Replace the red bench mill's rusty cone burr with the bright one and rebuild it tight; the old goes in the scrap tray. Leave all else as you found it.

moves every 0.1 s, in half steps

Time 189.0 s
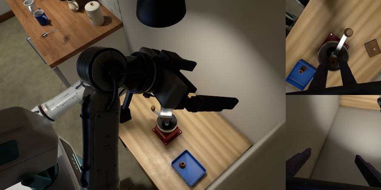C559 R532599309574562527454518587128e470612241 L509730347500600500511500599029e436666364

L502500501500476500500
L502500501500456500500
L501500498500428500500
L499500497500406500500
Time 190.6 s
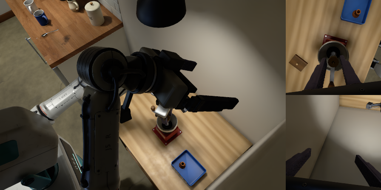C559 R533599309574562527454518587128e470612241 L509730347500600500460500408039e436661363

L500498500500396500500
L500500500500396500500
L500500500500394500500
L500500500500394500500
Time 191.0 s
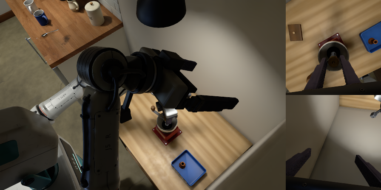C559 R533599309574562527454518587128e470612241 L509730347500600500538500408039e436659362

L501500498500396500500
L501500498500396500500
L500500500500394500500
L500500500500394500500
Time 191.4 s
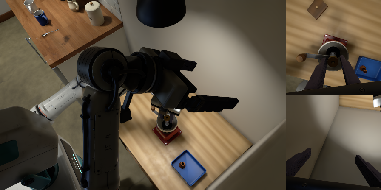C559 R533599309574562527454518587128e470612241 L509730346500600500593500463039e436657361

L499500502500394500500
L500500500500396500500
L500500500500396500500
L500500500500398500461e502484488
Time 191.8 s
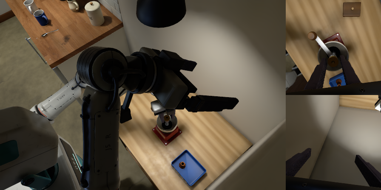C559 R533599309574562527454518587128e470612241 L509730347500600500591500541039e435655360

L500500500500416500500
L500498500500440500500
L500500500500468500500
hold
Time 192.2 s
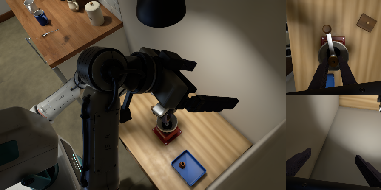C559 R532599309574562527454518587128e470612241 L509730347500600500569500572029e435653358

hold
hold
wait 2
L500502500500546500500
L500502500500590500500
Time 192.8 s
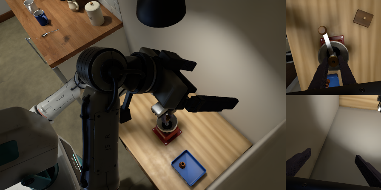C559 R532599309574562527454518587128e470612241 L509730346500600500584500554029e435653359

L500502500500604500500
L500502500500606500500
L502502501500606500500
L502502501500606500500
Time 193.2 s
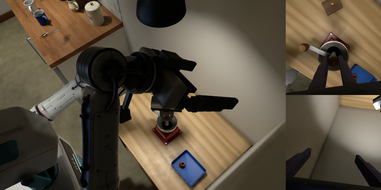C559 R532599309574562527454518587128e470612241 L509730346500600500597500477029e436656360

L502502501500606500500
L502502501500606500500
L502502501500604500500
L502502501500604500500
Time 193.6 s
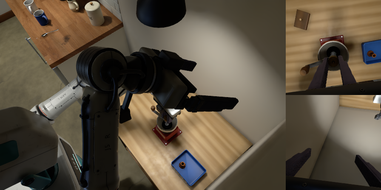C559 R532599309574562527454518587128e470612241 L509730347500600500551500414029e436659362

L502502501500606500500
L502502501500606500500e502504501
L502502501500606500500
L503502499500606500500
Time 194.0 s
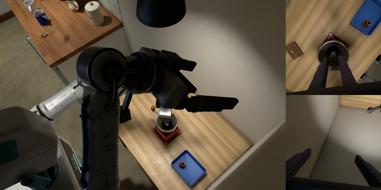C559 R532599309574562527454518587128e470612241 L509730347500600500473500404029e436660362

L503502499500606500500
L503502499501606498500
L503502499501606498500
L503502499500606500500
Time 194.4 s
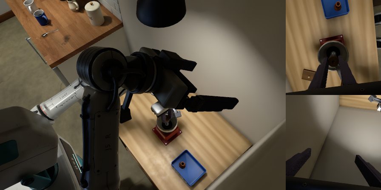C559 R532599309574562527454518587128e470612241 L509730347500600500412500453029e436662363

L503502499500604500500
L503502499500604500500
L501502498500606500500
L501502498500606500500
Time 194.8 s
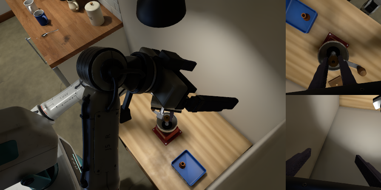C559 R533599309574562527454518587128e470612241 L509730347500600500405500531029e436664363

L501502498500606500500
L501502498500606500500
L501502498500606500500
L501502498500606500500e500500500
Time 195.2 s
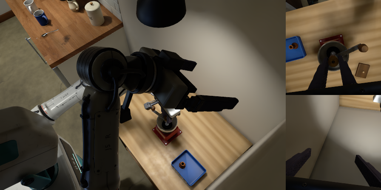C559 R532599309574562527454518587128e470612241 L509730347500600500456500590029e436666364

L501502498500606500500
L500502500500598500500
L500502500500560500500
L500502500500522500500
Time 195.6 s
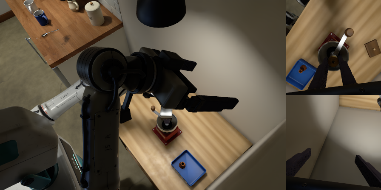C559 R532599309574562527454518587128e470612241 L509730347500600500512500599029e436666364

hold
hold
L500502500500496500510
L500502500500492500500
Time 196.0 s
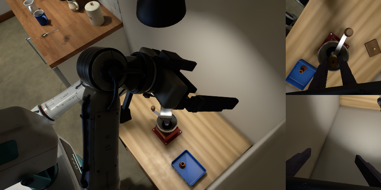C559 R532599309574562527454518587128e470612241 L509730347500600500511500599029e436666364

L500502500500476500500
L500502500500456500500
L500502500500430500500
L500500500500408500500
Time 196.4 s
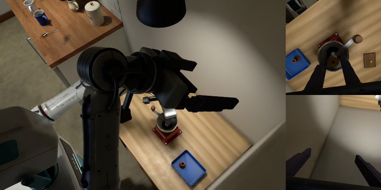C559 R533599309574562527454518587128e470612241 L509731347500600500470500595039e436666364

L500498500500398500500
L500498500500396500500
L500498500500396500500
L500500500500396500500e499490497
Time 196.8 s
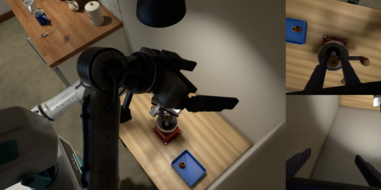C559 R533599309574562527454518587128e470612241 L509730347500600500411500546039e436665364

L500500500500396500500
L502500501500396500500
L500500500500396500500
L500500500501396498500
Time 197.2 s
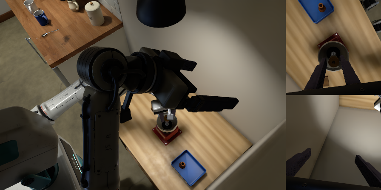C559 R533599309574562527454518587128e470612241 L509730347500600500405500468039e436663363

L500500500501396498500
L500500500498396499500
L500500500498396499500e499488497
L500500500500396500500
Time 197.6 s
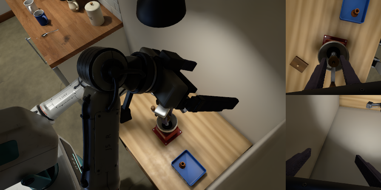C559 R533599309574562527454518587128e470612241 L509730347500600500456500410039e436661363

L500500500500398500500
L500500500500398500500
L500500500500396500500
L500500500500396500500
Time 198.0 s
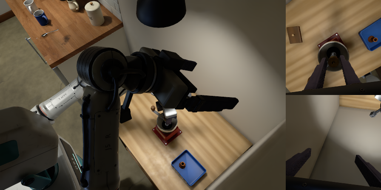C559 R533599309574562527454518587128e470612241 L509730347500600500533500406039e436660362

L501500498500396500500
L500500500500396500500
L500500500500396500500
L500500500500398500500e501484492
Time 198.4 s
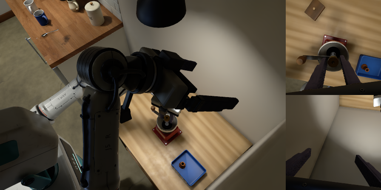C559 R533599309574562527454518587128e470612241 L509730347500600500590500457039e436658361

L500500500500398500500
L500498500500396500500
L500500500500396500500
L500500500500400500461
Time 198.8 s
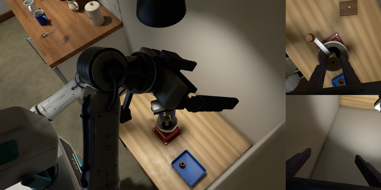C559 R533599309574562527454518587128e470612241 L509730347500600500594500534039e436655360

L500500500500418500500
L500500500500442500500
L500500500500468500500
hold
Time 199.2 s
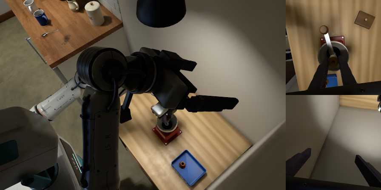C559 R532599309574562527454518587128e470612241 L509730347500600500575500566029e436654359

hold
hold
hold
L500500500500544500500
L500500500500588500500
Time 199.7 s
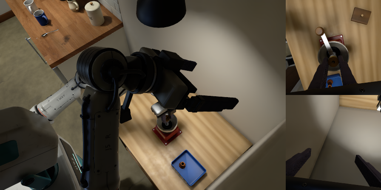C559 R533599309574562527454518587128e470612241 L509730346500600500588500547029e436654359

L500500500500604500500
L500500500500604500500
L502500501500604500500
L502500501500604500500
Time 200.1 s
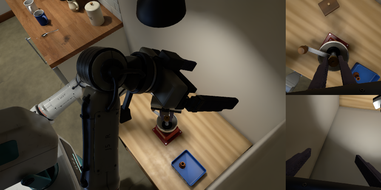C559 R532599309574562527454518587128e470612241 L509730346500600500595500470029e435657361

L502500501500604500500
L502500501500604500500
L502500501500604500500e502504501
L502500501500604500500
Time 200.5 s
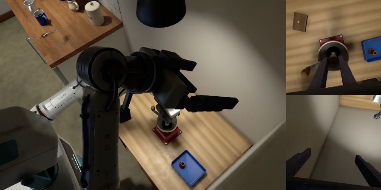C559 R532599309574562527454518587128e470612241 L509730347500600500545500411029e436659362

L502500501500604500500
L502500501500604500500
L502500501500604500500
L503500499500604500500
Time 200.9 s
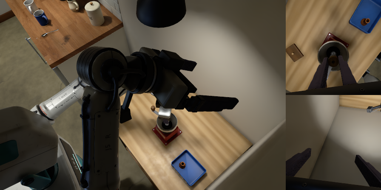C559 R532599309574562527454518587128e470612241 L509730347500600500468500405029e436661363

L503500499500604500500
L503500499500604500500
L503500499500604500500
L503500499500604500500
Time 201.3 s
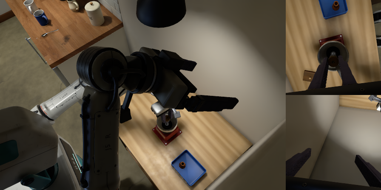C559 R532599309574562527454518587128e470612241 L509730347500600500410500456029e436663363

L503500499500604500500
L503500499500604500500
L501500498500604500500
L501500498500604500500
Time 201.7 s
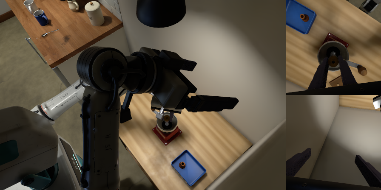C559 R533599309574562527454518587128e470612241 L509730347500600500406500534029e436665364

L501500498500604500500e500500500
L501500498500604500500
L501500498500604500500
L501500498500604500500
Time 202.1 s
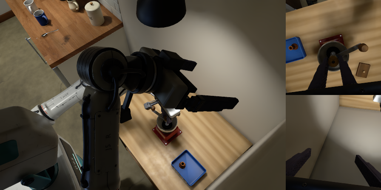C559 R533599309574562527454518587128e470612241 L509730347500600500458500591029e436665364

L501500498500604500500
L500500500500596500500
L500500500500560500500
L500500500500522500500
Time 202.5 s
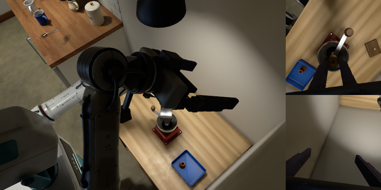C559 R533599309574562527454518587128e470612240 L509730347500600500513500599029e436666364

hold
hold
L500500500500498500510
L500500500500492500500
L500500500500476500500
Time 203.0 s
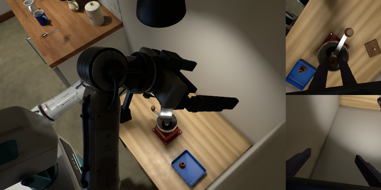C559 R533599309574562527454518587128e470612240 L509731347500600500508500600035e436667364

L500500500500456500500
L500500500500430500500
L500500500500408500500
L500500500500400500500
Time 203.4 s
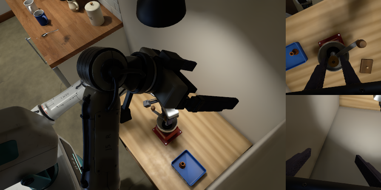C559 R533599309574562527454518587128e470612240 L509731347500600501453500588039e436666364

L500500500498398499500e501488498
L500500500498396499500
L500498500500396500500
L500500500500396500500
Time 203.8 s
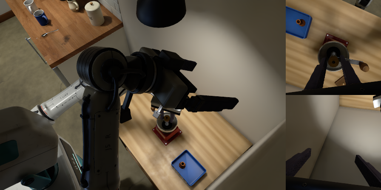C559 R532599309574562527454518587128e470612241 L509730347500600500404500528039e436664363

L500500500500396500500
L500500500500398500500
L500500500500398500500
L500500500500396500500
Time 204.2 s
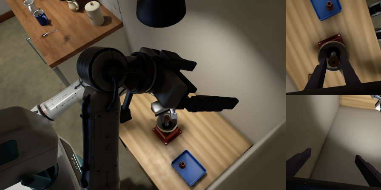C559 R533599309574562527454518587128e470612241 L509731347500600500412500452039e436663363

L500500500500396500500
L500500500500398500500
L500500500500398500500
L500500500500396500500e497486497
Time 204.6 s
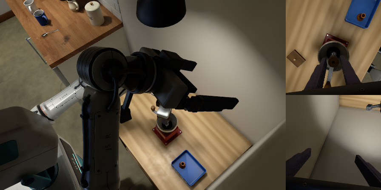C559 R533599309574562527454518587128e470612241 L509731347500600500472500404039e436662363

L500500500500396500500
L500500500500398500500
L500500500500398500500
L501500498500398500500
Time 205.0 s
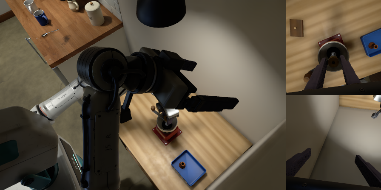C559 R533599309574562527454518587128e470612241 L509730347500600500548500412039e436660362

L500500500500396500500
L500500500500396500500
L500500500500398500500
L500500500502398501500
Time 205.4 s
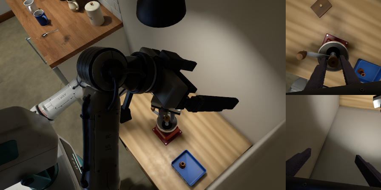C559 R533599309574562527454518587128e470612241 L509731347500600500596500472039e436658361

L500498500500400500461e501482490
L500498500500418500500
L500500500500442500500
L500500500500468500500
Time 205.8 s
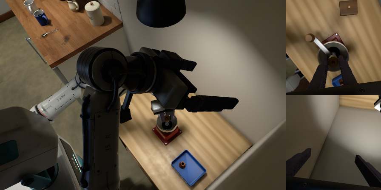C559 R532599309574562527454518587128e470612241 L509730347500600500596500526029e436655360

L500500500
hold
hold
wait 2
L502500501500546500500
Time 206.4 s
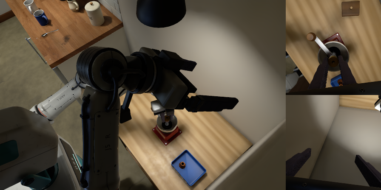C559 R532599309574562527454518587128e470612241 L509730347500600500597500524029e436655360

L502500501500592500500
L502500501500606500500
L502500501500606500500
L502500501500608500500
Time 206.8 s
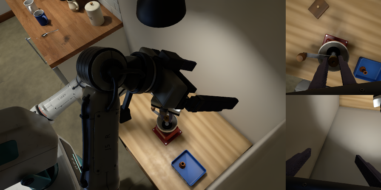C559 R532599309574562527454518587128e470612241 L509730347500600500585500447029e436657361

L502500501500608500500
L502500501500608500500
L502500501500608500500
L502500501500608500500
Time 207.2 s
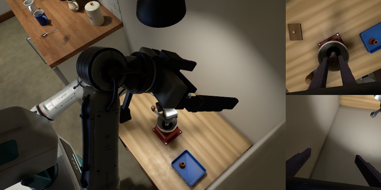C559 R532599309574562527454518587128e470612241 L509731347500600500520500402029e436660362

L502500501500608500500
L502500501500608500500
L503500499500608500500
L503500499500610500500
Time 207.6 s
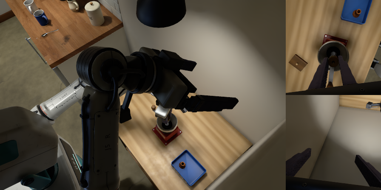C559 R532599309574562527454518587128e470612241 L509731347500600500442500418029e436662363

L503500499500610500500
L503500499500608500500e497502501
L503500499498608499500
L503500499498608499500
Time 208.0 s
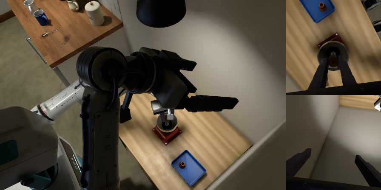C559 R532599309574562527454518587128e470612241 L509731347500600500401500486029e436663363

L503500499500608500500
L500500500500608500500
L502500501500604500500
L500500500500492500500
